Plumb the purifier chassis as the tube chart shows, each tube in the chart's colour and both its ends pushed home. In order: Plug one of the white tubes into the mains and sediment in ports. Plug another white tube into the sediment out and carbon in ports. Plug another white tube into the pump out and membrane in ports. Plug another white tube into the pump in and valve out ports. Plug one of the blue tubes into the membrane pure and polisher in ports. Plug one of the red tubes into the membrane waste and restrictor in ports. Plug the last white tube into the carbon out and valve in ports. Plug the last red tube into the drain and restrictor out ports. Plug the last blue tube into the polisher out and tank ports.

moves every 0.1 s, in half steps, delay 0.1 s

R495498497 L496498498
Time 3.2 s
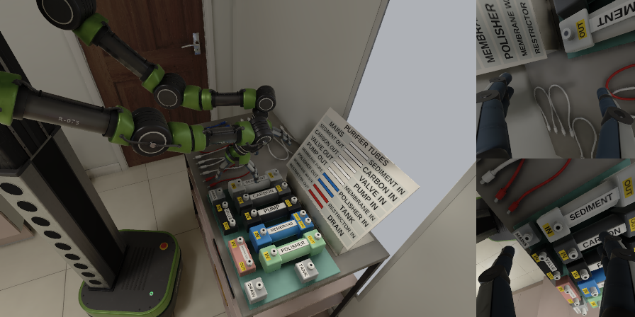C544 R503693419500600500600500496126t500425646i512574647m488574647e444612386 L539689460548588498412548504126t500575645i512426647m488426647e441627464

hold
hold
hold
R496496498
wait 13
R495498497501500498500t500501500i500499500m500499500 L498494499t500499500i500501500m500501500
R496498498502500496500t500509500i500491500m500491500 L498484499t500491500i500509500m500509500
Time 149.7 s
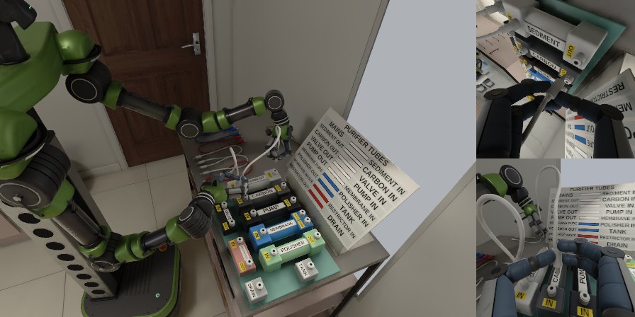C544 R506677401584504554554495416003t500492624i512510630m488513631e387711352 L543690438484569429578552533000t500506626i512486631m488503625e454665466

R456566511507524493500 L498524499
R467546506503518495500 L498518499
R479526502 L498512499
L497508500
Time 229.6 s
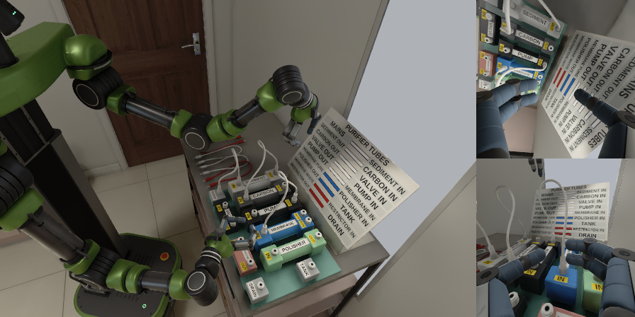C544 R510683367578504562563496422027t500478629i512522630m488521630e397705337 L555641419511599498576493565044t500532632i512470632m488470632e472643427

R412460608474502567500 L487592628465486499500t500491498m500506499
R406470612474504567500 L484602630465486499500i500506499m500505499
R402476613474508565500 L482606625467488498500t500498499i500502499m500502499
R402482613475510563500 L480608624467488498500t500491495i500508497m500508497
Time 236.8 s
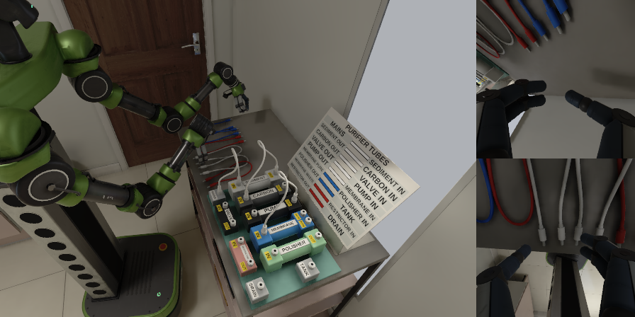C544 R458713473496600508547509412076t500453646i512546646m488546647e419696392 L514700541542580456533532589026t500522629i512479631m488479631e423686501

R497516515511500505500
R498514513509500504500
R497512510508500503500
R497510508505500504500
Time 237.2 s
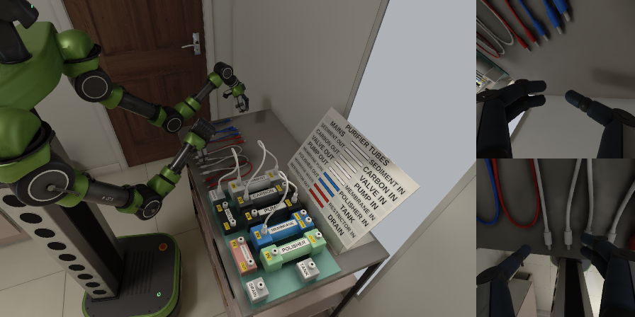C544 R458715476493599513547515413076t500453646i512546646m488546647e419696392 L514700541542580456533532589026t500522629i512479631m488479631e423686501

R497508508
R498506506503500502500
R496506505
R497512500
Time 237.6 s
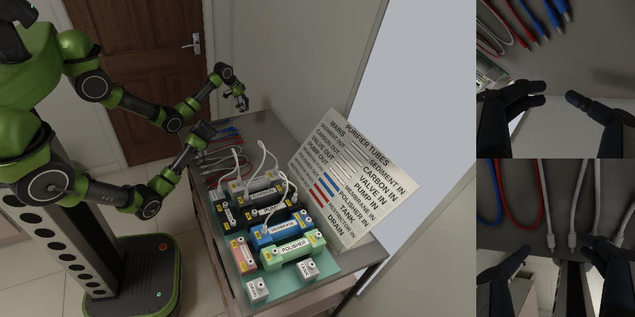C544 R457717477492599514546517413076t500453646i512546646m488546647e419696392 L514700541542580456533532589026t500522629i512479631m488479631e423686501

R498518499
R498520499
R498518499
R499514494
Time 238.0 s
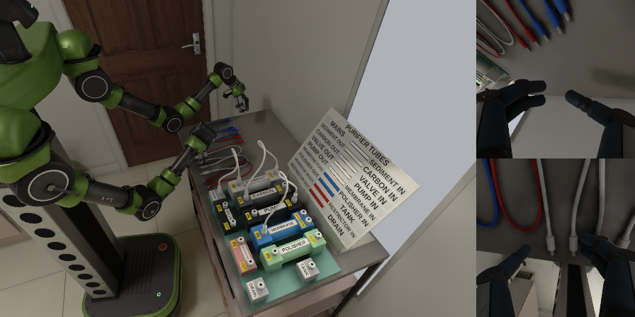C544 R457720477491599515546517413076t500453646i512546646m488546647e418697391 L514700541542580456533532589026t500522629i512479631m488479631e423686501

R503508490
R506504482
R509500477
R510500475
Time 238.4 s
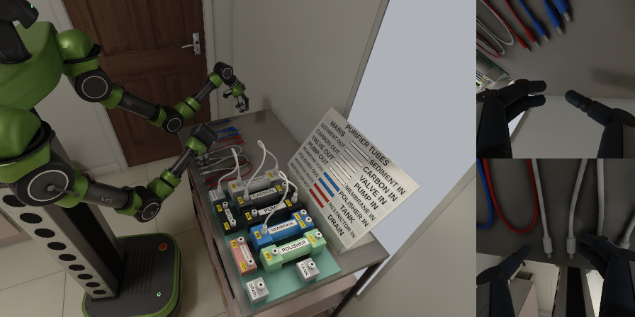C544 R458721476492599515546517413075t500453646i512546646m488545647e418697390 L514700541542580456533532589026t500522629i512479631m488479631e423686501

R508500479m500502500
R506496485
R500492493
R497482500m500503500
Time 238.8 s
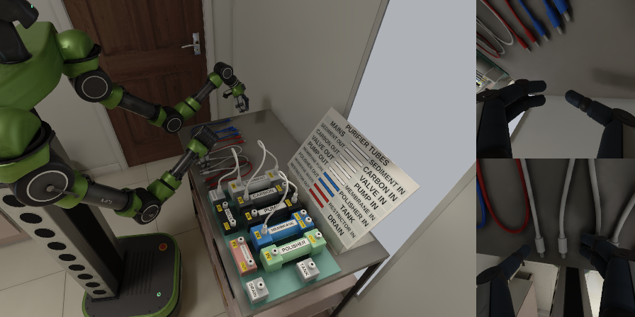C544 R460721473491599515546517413076t500453646i512546646m488546647e418698389 L514700541542580456533532589026t500522629i512479631m488479631e423686501

R495472504m500501500
R496474505
Rm500499500
R497492500
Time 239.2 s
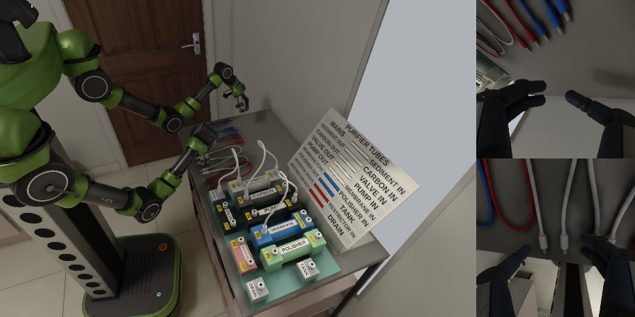C544 R459717474491599515547517413076t500453646i512546646m488547647e419697390 L514700541542580456533532589026t500522629i512479631m488479631e423686501

hold
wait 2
R498496499t500508493i500490489m500492492
R498492499t500512487i500486484m500488487
R498486499498500499500t500513486i500488487m500488486
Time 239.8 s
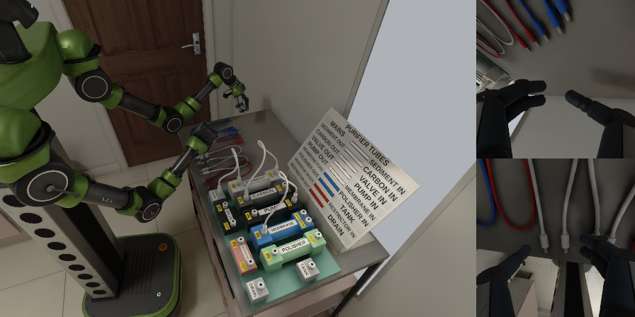C544 R459717474491599515546517413064t500458642i512538641m488540642e419697390 L514700541542580456533532589026t500522629i512479631m488479631e423686501

R498480499495500496500t500511490i500490494m500489491
R498476496494502495500t500511495i500490498m500490496
R496472495492502494500t500510498i500494499m500490498
R493474492490500493500t500506499i500495499m500494499
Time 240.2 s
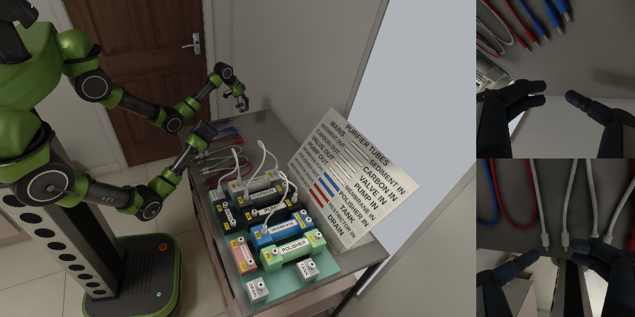C544 R459714474493599512546514413036t500473630i512525631m488526631e419696391 L514700541542580456533532589026t500522629i512479631m488479631e423686501

R491474489490500493500m500498499
R486480485489500495500t500509495i500492497m500494497
R486484482489500495500t500503499i500498500m500498500
R487490481491500496500t500508496i500495498m500494498
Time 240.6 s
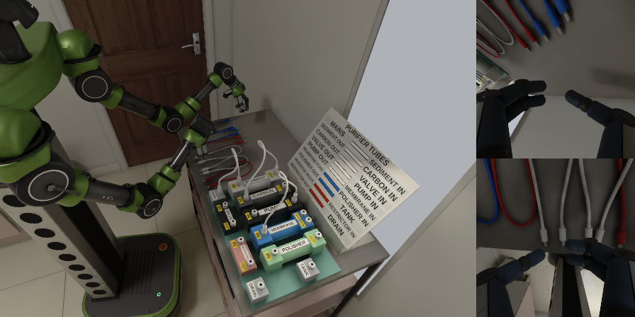C544 R458711473496600508547509412025t500479628i512521630m488521629e419695393 L514700541542580456533532589026t500522629i512479631m488479631e423686501

R489492482494500495500t500496503i500502502m500502502
R487494483495500496500
R488494486
R491496489497500498500
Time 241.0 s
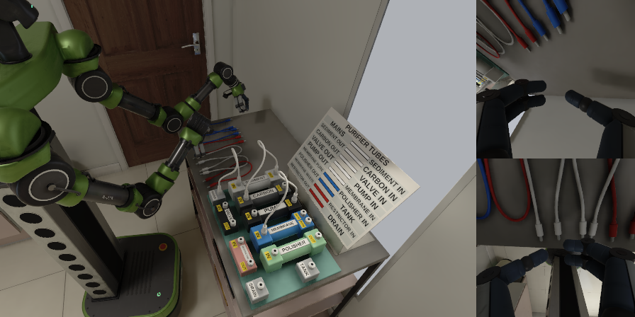C544 R457710470499600504547504412023t500480629i512519630m488520630e418696393 L514700541542580456533532589026t500522629i512479631m488479631e423686501

R493498490i500501500
hold
hold
hold
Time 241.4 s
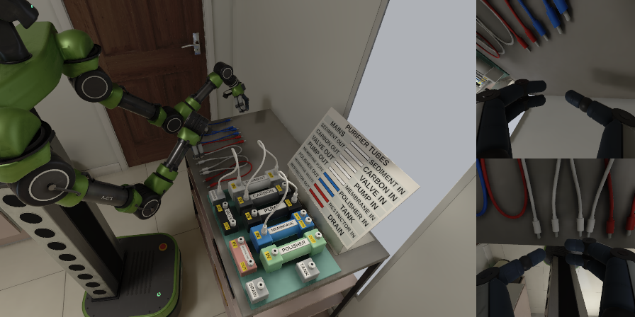C544 R455709469500600502547502412026t500478630i512521631m488521631e417696392 L514700541542580456533532589026t500522629i512479631m488479631e423686501

hold
R506514502t500502499i500498499m500499499
R517534507t500507497i500495498m500495498
R528558513t500503499i500498499m500498499
R532574514t500507497i500495498m500494498
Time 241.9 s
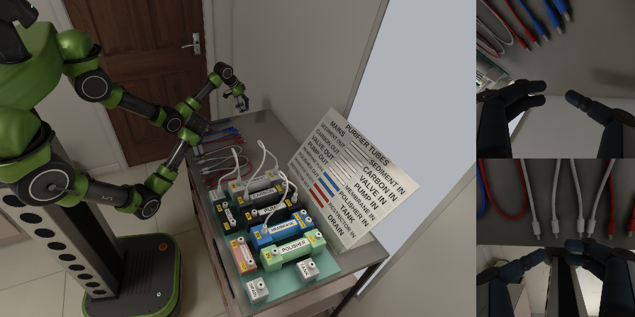C544 R456711469500600502547502412022t500480629i512519630m488520630e418696392 L514700541542580456533532589026t500522629i512479631m488479631e423686501

R526572512500500500500t500498502i500501501m500501501
R517564507t500497502
R508550503500500500500
R501538498
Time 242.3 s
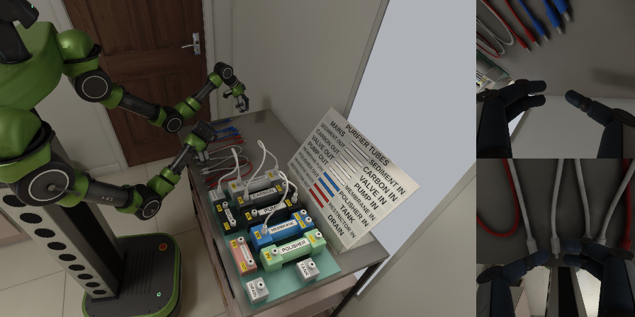C544 R461723472499600502547502412020t500481629i512518630m488518630e418696391 L514700541542580456533532589026t500522629i512479631m488479631e423686501

R500524497
hold
hold
hold
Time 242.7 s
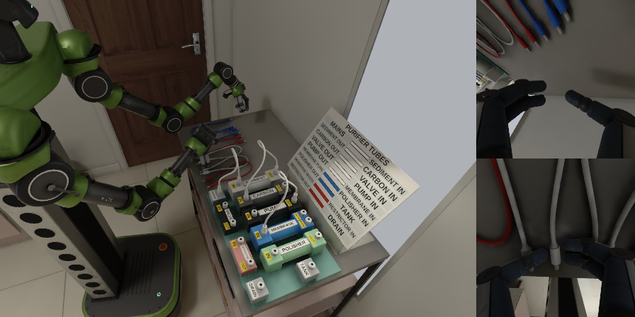C544 R461727472499600502547502412021t500481629i512519630m488519630e418697391 L514700541542580456533532589026t500522629i512479631m488479631e423686501

Rt500503500i500496500m500496500 L500498497
Rt500504500i500495500 L499498494
Rt500504501i500495500m500495500 L500498493
Rt500504501i500495500m500495500 L500498490
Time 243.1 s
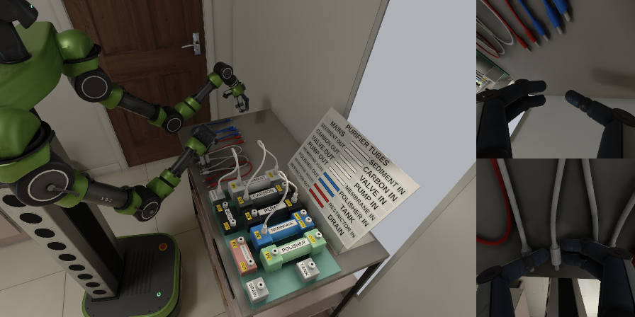C544 R461727472499600502547502412016t500483628i512516630m488516630e418697391 L514700541542580456533532589026t500522629i512479631m488479631e423686501

Rt500504501i500495500m500495500 L500498490
Rt500499501i500495500m500498500 L499498487
R498500496t500506496i500496497m500496497 L499498487
R498496496t500513491i500491494m500490494 L501498486
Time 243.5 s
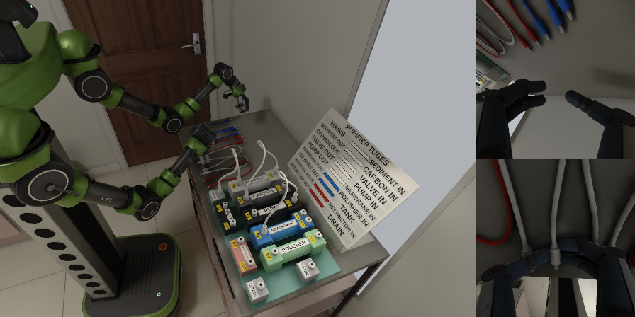C544 R461727472499600502547502412010t500485629i512512631m488513631e418697391 L514700539542580456533532589026t500522629i512479631m488479631e423686500

R497478498t500518486i500487491m500486491 L501496486
R496452499t500514491i500489494m500489494 L500496483
R497414500t500510494i500490495m500491495 L501496481
R498384499500498497500t500510495 L503496480
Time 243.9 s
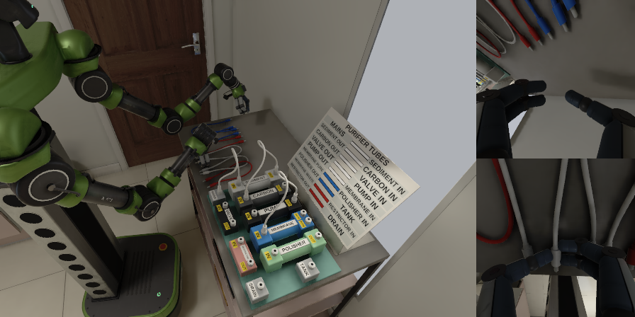C544 R461723472499600502547502412006t500488626i512511630m488512630e418696392 L515700537541580456533532589026t500522629i512479631m488479631e423687499

R502362501504490481500 L503496480
R503352502508480461500 L502496477
R507354508513472445500t500511494m500490495 L500498476500502500500
R511356513515466435500 L502496474
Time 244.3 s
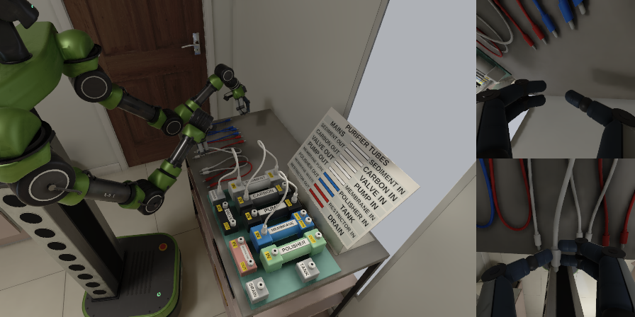C544 R462706472507600504550500414006t500488627i512511630m488512630e420693396 L516700535542580456533532589026t500522629i512479631m488479631e423688498

R518362516515464429500 L502496474
R527364520514462426500 L503496472
R537366524511462427500 L503498472
R543370529509462427500 L503498472
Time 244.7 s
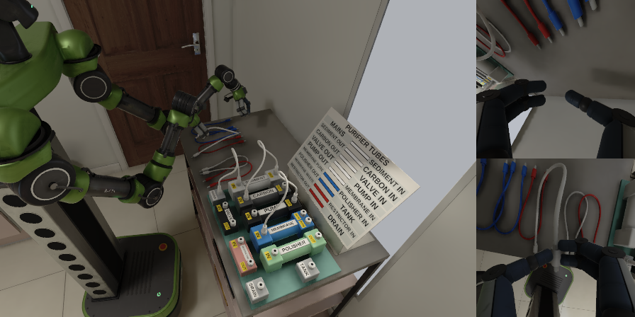C544 R466681476544588518564483426006t500488627i512511630m488512630e419690402 L516699530541580456534532589026t500522629i512479631m488479631e423689496

R552372530506462428500 L503498472
R560376534501460427500 L502498474
R569378538497458429500 L502496474
R576382538491456431500 L503496475
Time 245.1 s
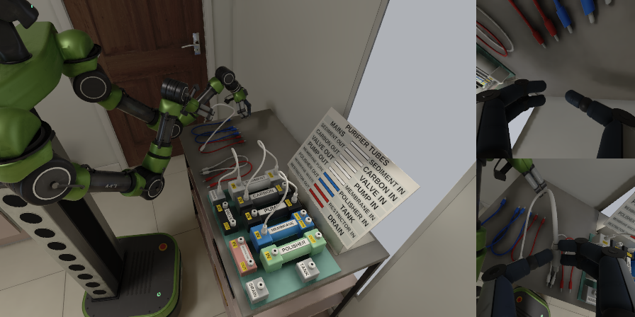C544 R475661481569565532568459439006t500488627i512511630m488512630e421684408 L517700526541580456534532589026t500522629i512479631m488479631e423690494

R584388541484456434500 L502496477
R589392540478454435500 L502498477
R594400544473454436500t500512492i500488493m500489494 L501498478
R598406542470452436500t500514491i500487492m500487493 L501498478
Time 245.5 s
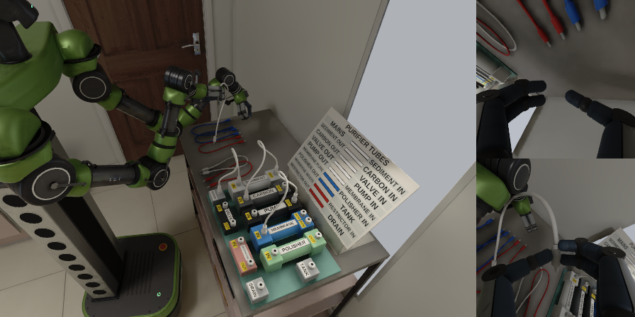C544 R487645488578544544562434457006t500488627i512511630m488512630e426678412 L517699523541580455534532588026t500522629i512479631m488479631e423690493

R603414543467452436500t500516489i500486491m500486492 L500498480
R604420541466452438500t500515490 L501498481501502498500
R607428540462452440500t500515490 L501498481
R605432539462452440500 L501496481
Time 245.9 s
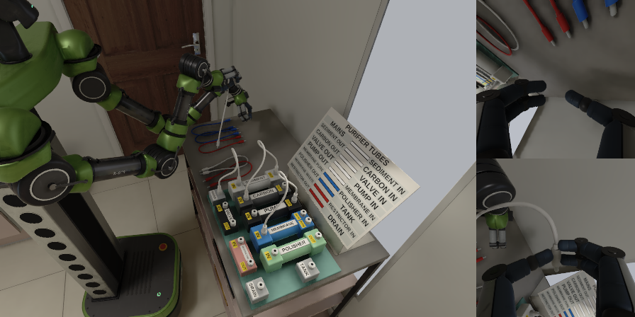C544 R504631495577527558543411484006t500489626i512511630m488512630e435667416 L518699521541580456534532589026t500522629i512479631m488479631e423691491

R606438538459450441500 L500496483
R606442535459450441500 L499496484500500500500
R604448534458450439500 L501496486
R601452531456452438500 L501496486
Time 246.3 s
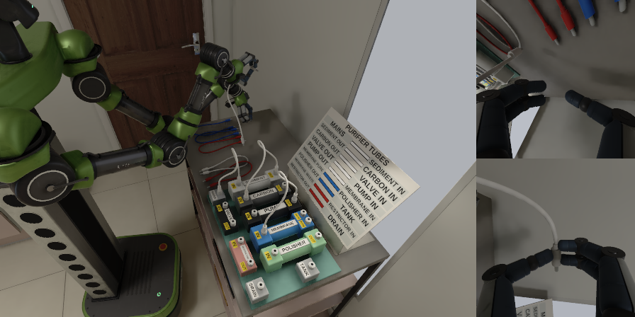C544 R523620503565517574509402515006t500489626i512511630m488512630e446650417 L518699518541580456535531588026t500522629i512479631m488479631e423691490

R596460528454452437500 L501496486
R591466524454452437500 L499498487
R584474521456454438500 L498498489
R573482516459456441500 L498498489
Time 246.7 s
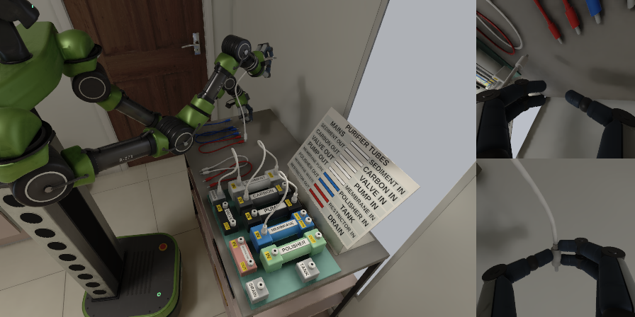C544 R538614508549518585470411535005t500489626i512511630m488512630e454634416 L519699516541580456535532588026t500522629i512479631m488479631e423692489

R555510510468466452500 L498498489
R534540505479476465500
R516560502 L499498492
R506562499t500512493i500488494m500488494
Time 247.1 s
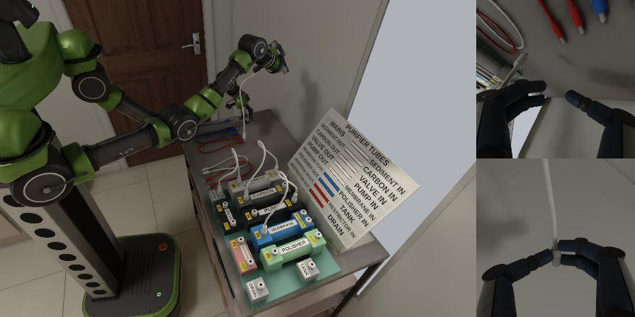C544 R546616511537522590443429541005t500489626i512511630m488512630e456628415 L519699515541580456535532588026t500522629i512479631m488479631e423692489

R500554497t500510495i500490495m500490495 L499496494
R498544496 L499496494
R496530495i500490494
hold
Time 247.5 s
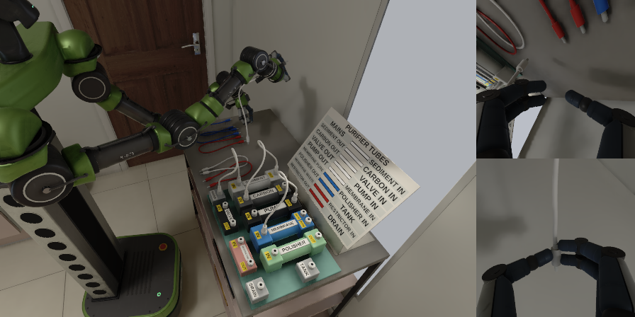C544 R547625511537522590440431541006t500488627i512511631m488512630e456633414 L519699514541580455535532588026t500522629i512479631m488479631e423692488

L498498496
hold
hold
hold
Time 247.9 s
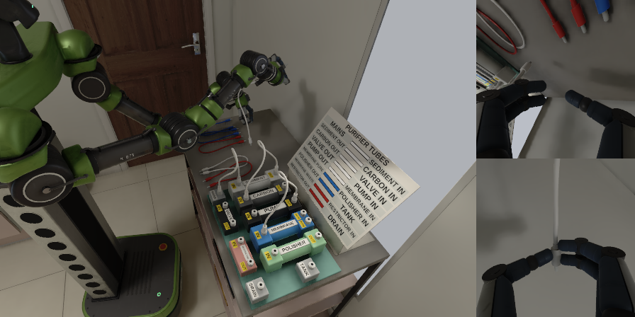C544 R547626511537522590440431541006t500488627i512511630m488512630e456634414 L519699514541580456535532588026t500522629i512479631m488479631e423692488

hold
hold
R495496496
hold
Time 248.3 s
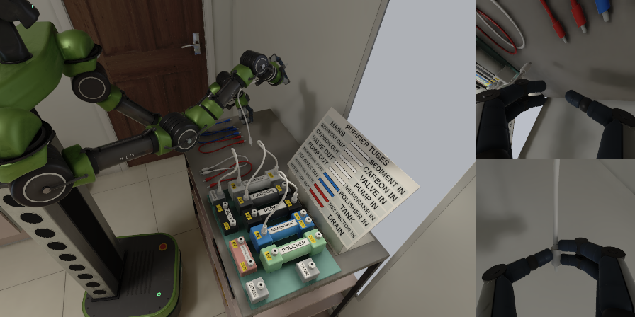C544 R547626511537522590441431541006t500488627i512511630m488512630e456634414 L519699514541580456535532588026t500522629i512479631m488479631e423692488

hold
hold
hold
L494498515
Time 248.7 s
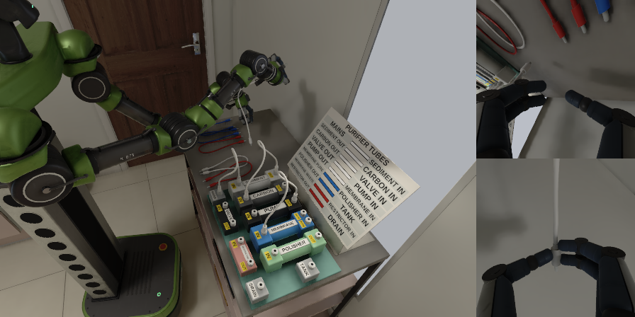C544 R547626511537522590441431541006t500488627i512511630m488512630e456634414 L519699514541580455535532588026t500522629i512479631m488479631e423692488

L489498532
L485496548
L482496559
L482496561
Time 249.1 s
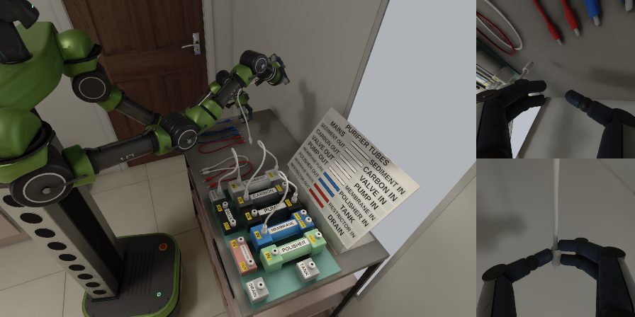C544 R547626511537522590441431541006t500488627i512511630m488512630e456634414 L518699518541580456535532588026t500522629i512479631m488479631e423692490

L481498563
L484498555
L485498544
L490496527
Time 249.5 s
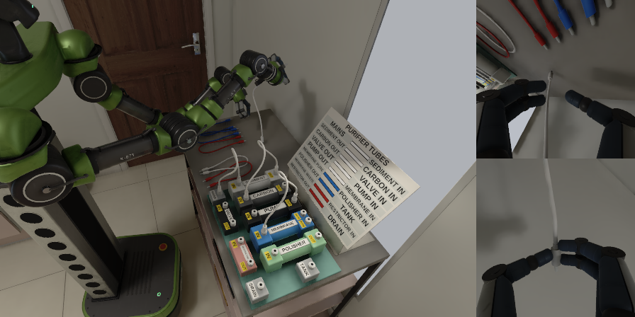C544 R547626511537522590441431541006t500488627i512511630m488512630e456634414 L515699529541579455535532588026t500522629i512479631m488479631e422690496

L494498515
hold
hold
hold
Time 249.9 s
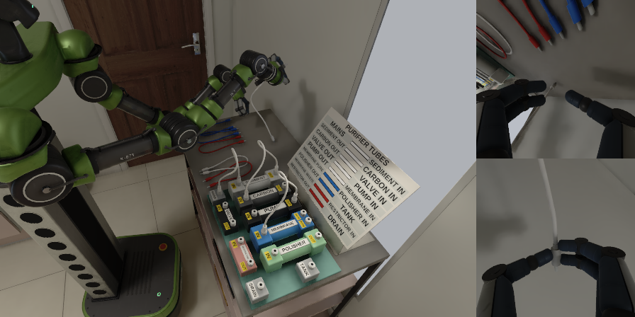C544 R547626511537522590441431541006t500488627i512511630m488512630e456634414 L514699532541580455535532588026t500522629i512479631m488479631e422689497

hold
hold
hold
hold
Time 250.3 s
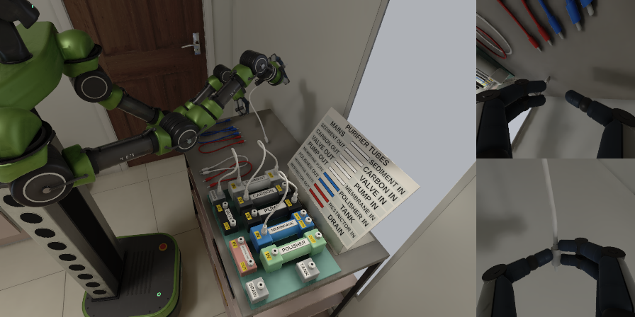C544 R547626511537522590441431541006t500488627i512511630m488512630e456634414 L514699532541580455535532588026t500522629i512479631m488479631e422689497

hold
hold
hold
R495508496
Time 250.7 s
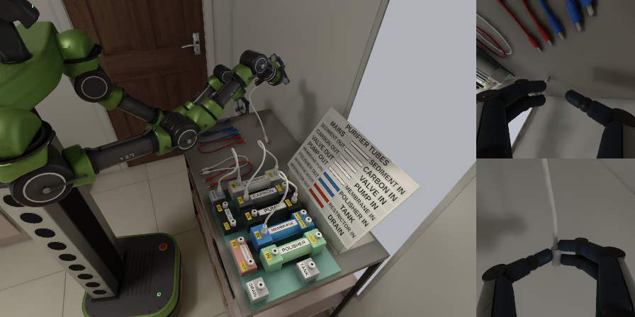C544 R547626511537522590441431541006t500488627i512511630m488512630e456634414 L514699532541580455535532588026t500522629i512479631m488479631e422689497

R495518496
R495518496
hold
R498502496
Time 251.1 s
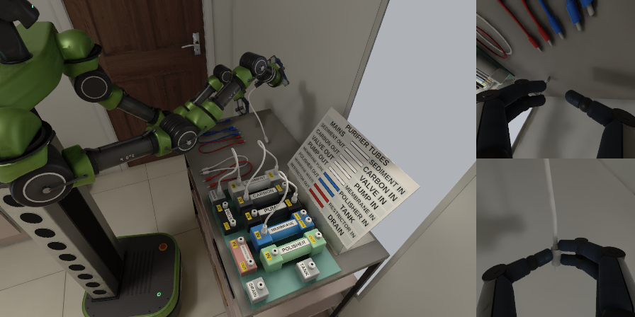C544 R547628511537522590441431541006t500488627i512511630m488512630e455636414 L514699532541580455535532588026t500522629i512479631m488479631e422689497

hold
hold
hold
R496508495
R496518495
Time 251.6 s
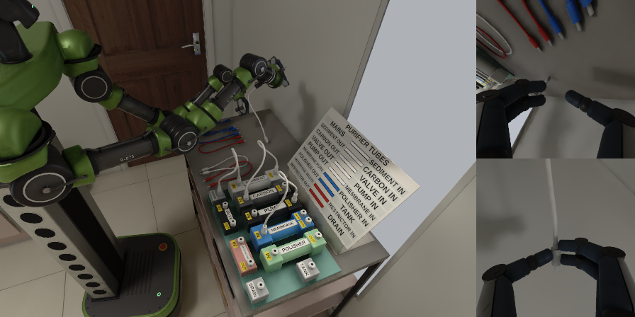C544 R547629511537522590440431541006t500488627i512511630m488512630e455636414 L514699532541580455535532588026t500522629i512479631m488479631e422689497

R495518496
R497510498
hold
hold
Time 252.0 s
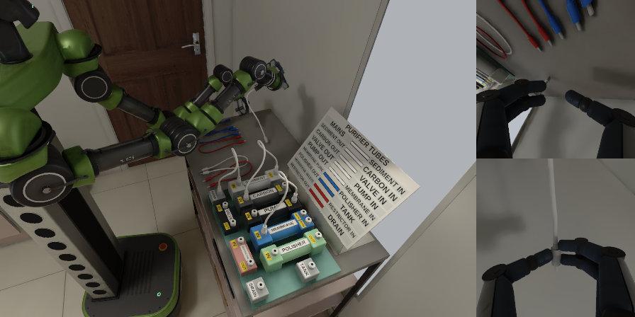C544 R547632511537522590441431541006t500488627i512511630m488512630e455638413 L514699532541580455535532588026t500522629i512479631m488479631e422689497

hold
R498508496
R498518496
R498518496
hold
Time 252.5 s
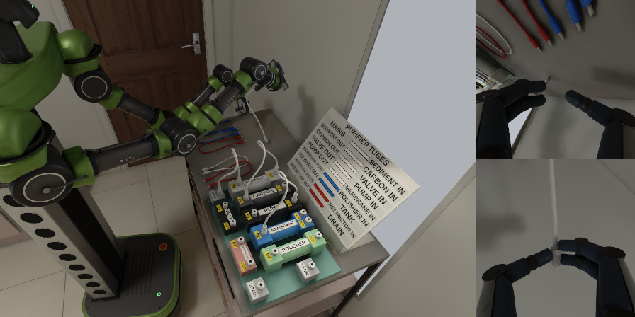C544 R547633511537522590441431541006t500488627i512511630m488512630e455639413 L514699532541580455535532588026t500522629i512479631m488479631e422689497

hold
hold
hold
R496488495
R496476495
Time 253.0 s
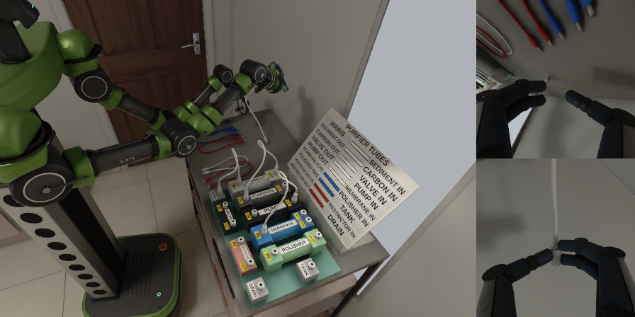C544 R547634511537522590441431541006t500488627i512511630m488512630e455640413 L514699532541580455535532588026t500522629i512479631m488479631e422689497

R496470495
R497470498
R497478498
hold
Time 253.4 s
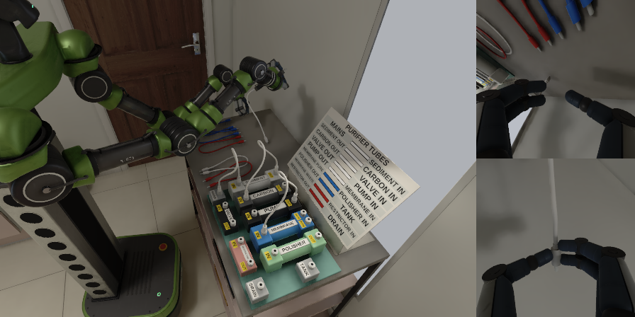C544 R547631511537522590441431541006t500488627i512511630m488512630e455637414 L514699532541580455535532588026t500522629i512479631m488479631e422689497

hold
hold
hold
R509496494
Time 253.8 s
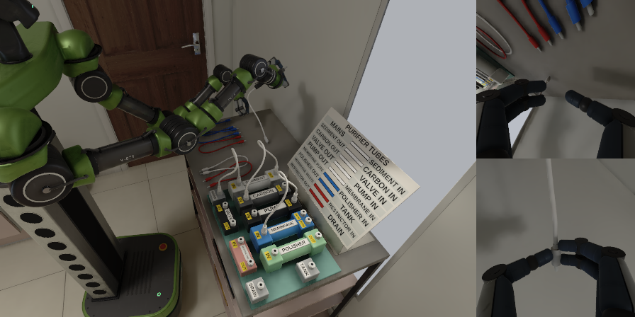C544 R547629511537522590441431541006t500488627i512511630m488512630e455637414 L514699532541580455535532588026t500522629i512479631m488479631e422689497

R520494493 L499496494
R531494488 L503496482
R535492489 L508496466
R535494489 L514498451
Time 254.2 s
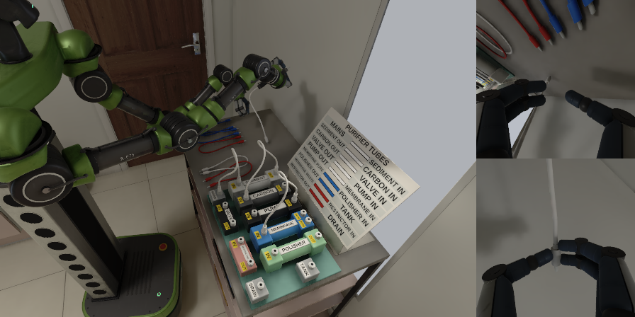C544 R551629510537522590441431541006t500488627i512511630m488512630e457631413 L515699530541579455535532588026t500522629i512479631m488479631e422689496

R530492490 L516498440
R520496490 L520498435
L518496434
L517496443
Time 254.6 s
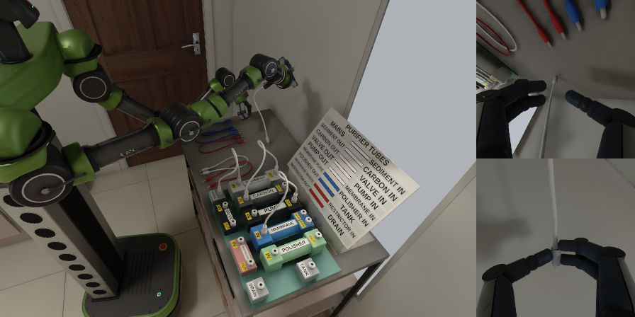C544 R556629509537522590441431541006t500488627i512511630m488512630e459624412 L518699521541580456534531588026t500522629i512479631m488479631e423691492

R496496495498500499500 L511498454
L508498469
hold
hold
